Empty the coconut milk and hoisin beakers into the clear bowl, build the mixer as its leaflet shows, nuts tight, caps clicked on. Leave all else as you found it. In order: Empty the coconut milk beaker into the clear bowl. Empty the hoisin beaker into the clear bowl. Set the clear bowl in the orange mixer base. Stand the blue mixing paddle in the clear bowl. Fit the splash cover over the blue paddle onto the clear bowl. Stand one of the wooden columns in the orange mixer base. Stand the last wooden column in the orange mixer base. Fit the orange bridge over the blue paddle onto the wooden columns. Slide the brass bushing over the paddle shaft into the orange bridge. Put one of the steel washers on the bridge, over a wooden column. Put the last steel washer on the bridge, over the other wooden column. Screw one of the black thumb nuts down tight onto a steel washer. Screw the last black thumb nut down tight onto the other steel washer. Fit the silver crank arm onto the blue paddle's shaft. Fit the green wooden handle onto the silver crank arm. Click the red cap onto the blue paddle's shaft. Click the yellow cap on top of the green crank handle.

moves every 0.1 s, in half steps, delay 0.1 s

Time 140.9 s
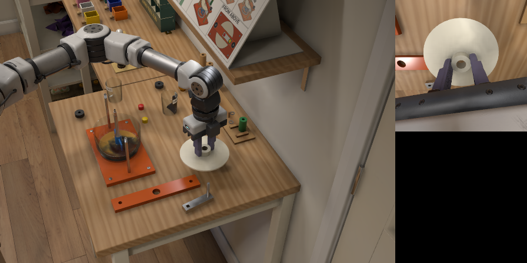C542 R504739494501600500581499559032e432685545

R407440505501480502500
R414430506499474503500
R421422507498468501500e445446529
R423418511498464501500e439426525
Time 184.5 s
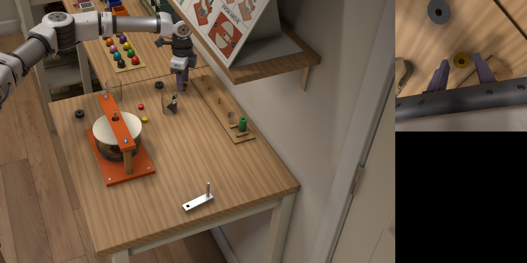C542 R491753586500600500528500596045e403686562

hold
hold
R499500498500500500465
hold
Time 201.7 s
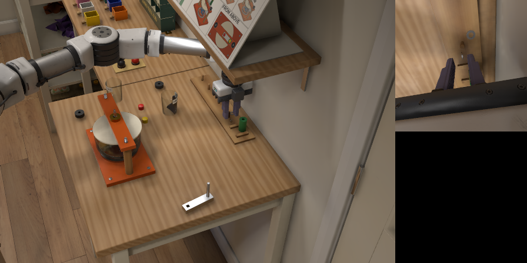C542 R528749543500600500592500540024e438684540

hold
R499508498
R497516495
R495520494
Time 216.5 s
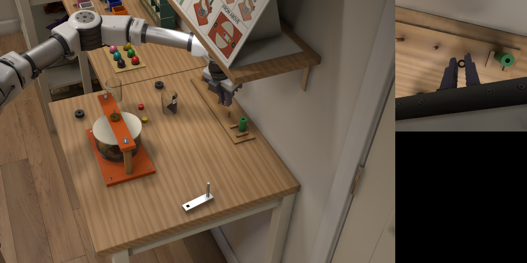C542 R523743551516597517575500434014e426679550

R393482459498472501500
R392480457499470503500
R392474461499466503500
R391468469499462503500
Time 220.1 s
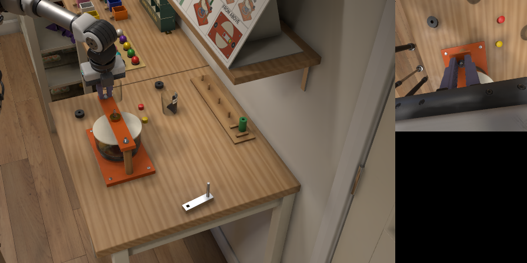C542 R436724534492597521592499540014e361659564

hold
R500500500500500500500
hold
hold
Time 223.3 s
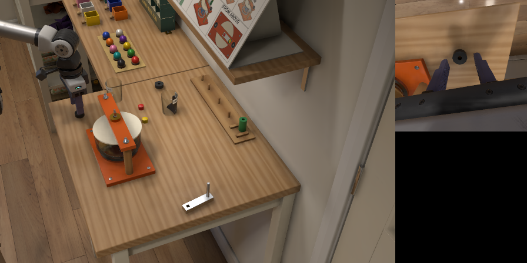C542 R410748550500600500451500587046e321672551

R503524496
R504528498500502500500
R502524499
R500516500
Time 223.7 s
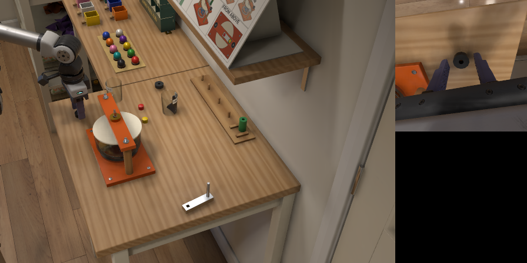C542 R411753549500600500452500588046e322674553

R500508500
hold
hold
R500500500500500500460
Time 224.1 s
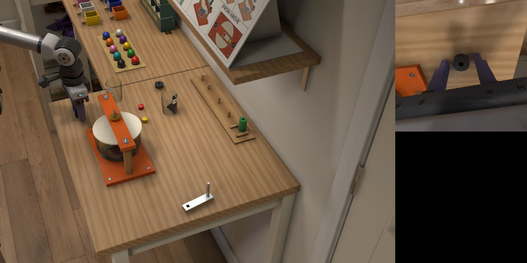C542 R411755549500600500452500588046e322676553

R500502500500500500460
R500502500500500500460
hold
R500500500500500500465
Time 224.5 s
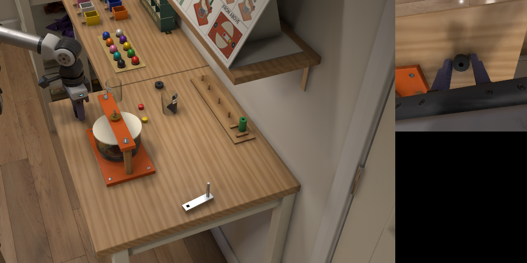C542 R411755549500600500452500588029e322676553

hold
hold
hold
hold
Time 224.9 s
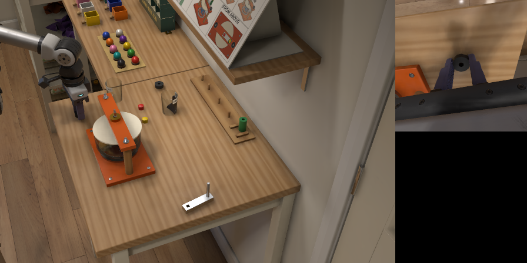C542 R411755549500600500452500588028e322676553

hold
R502488499500498500500
R504474498500494500500
R510454493500476500500
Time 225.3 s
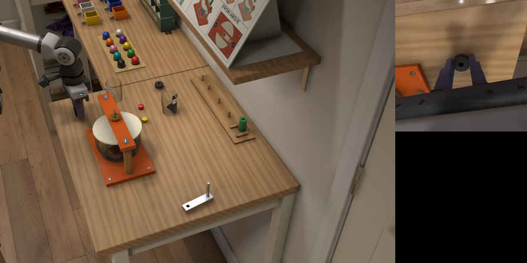C542 R411753549500600500451500587028e322675553

R519434489500456500500e509476505
R525416483500438500500
R531408482500428500500
R533404482500428500500
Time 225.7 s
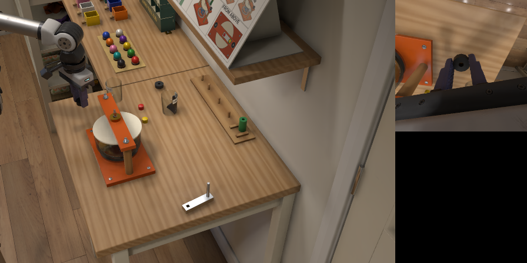C542 R415739546500600500424500565028e324670553

R536404482500430500500
R542412477499430498500
R549424472497428499500
R554450460498426501500e561470519
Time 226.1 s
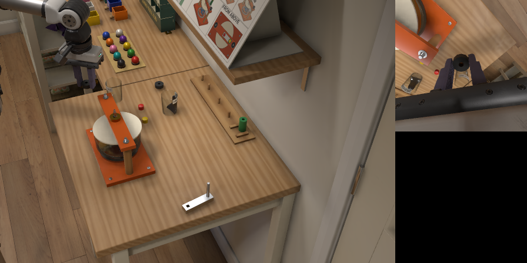C542 R423719542501600500402501519028e332656554

R559476451500428500500e570488526
R555494453500438500500e570508530
R544502463500450500500e558506523
R528508475499468498500e537504513
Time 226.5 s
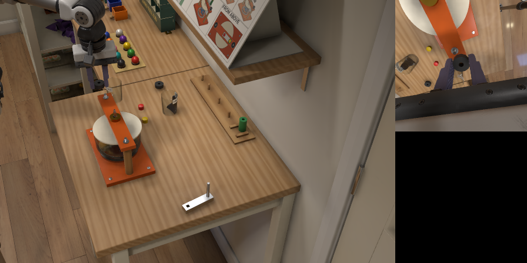C542 R434715533500600500404500471028e346652559

R514508487499484498500e518500505
R506506495500494500500
R502502499500498500500
R500500500
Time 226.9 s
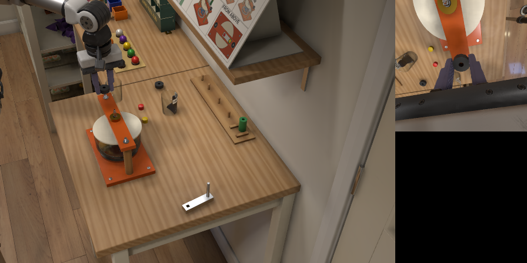C542 R437716530500600500408500460028e351652560

hold
hold
R498504505
R498506510
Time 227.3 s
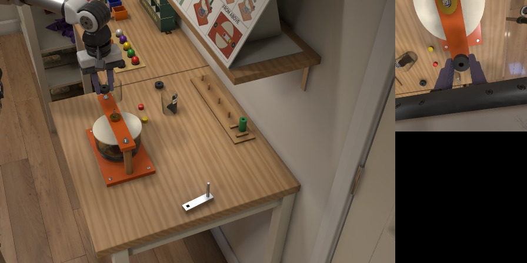C542 R437716530500600500408500460028e351652560

R497508512
R497508512
R499508507
R499510503
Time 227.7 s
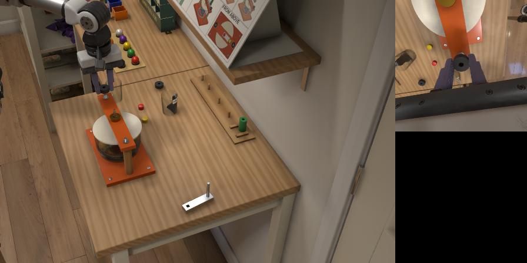C542 R436718533500600500408500460028e350653560

R500514500
R500514500
R500512500
R500512500
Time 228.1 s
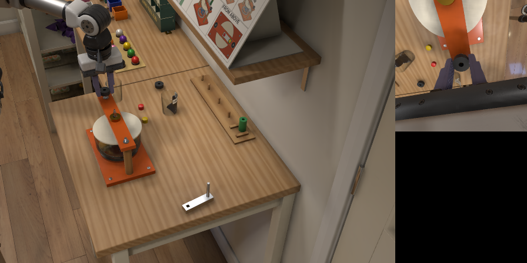C542 R436720533500600500408500460028e350654561

hold
hold
R500504500500530500500
R500504500500562500500
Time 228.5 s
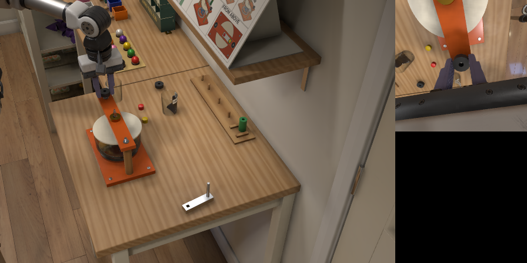C542 R436721533501600500408501462028e350655561

R500504500500588500500
R500504500501604502500
R500504500501612502500e506544513
R500504500500614500500
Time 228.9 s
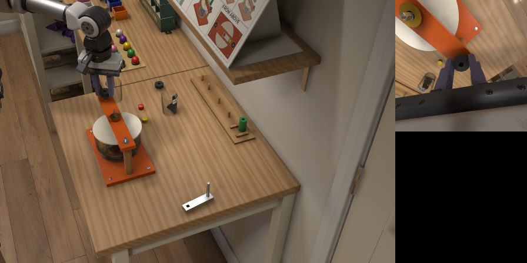C542 R436721533500600500404500526028e351660562

R500502500498614501500
R500502500498614501500
R500502500500614500500
R502502499500614500500
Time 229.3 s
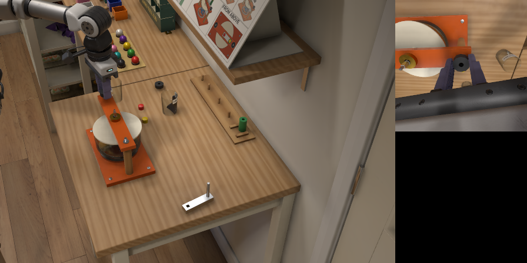C542 R436721533500600500453500588027e352668564

R502502499500614500500
R502502499499614498500
R501502497498614501500
R501502497500612500500e500498500
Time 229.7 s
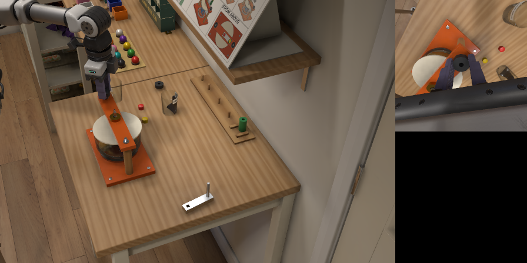C542 R436721533500600500533500594027e352674565

R501502497497612499500
R501502497498614501500
R501502497500614500500e501510502
R500502496498614501500e499484498
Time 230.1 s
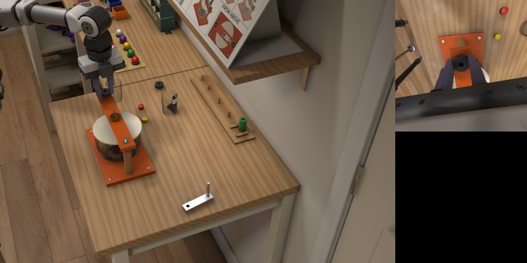C542 R436721533500600501591500540027e353676566

R500502496498614501500
R500502496498614501500
R500502496498614501500e500498500
R498502496498614501500e496482497
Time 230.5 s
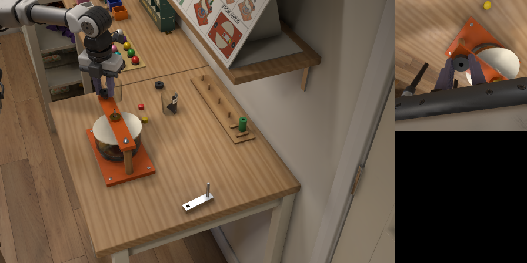C542 R436721533500600500592500461027e353676566

R498502496498612501500
R498502496498612501500
R498502496500608500500
R498502496500596500510
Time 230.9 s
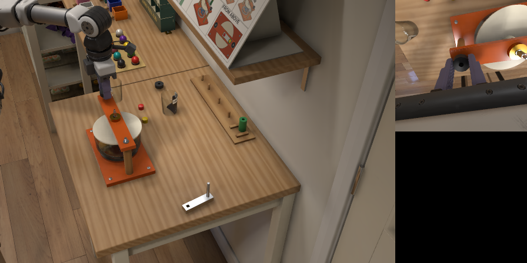C542 R436721533501600500535500406027e353676566

R496502497499568503508
R496502497501540502500
R496502497500518500500
R500500500
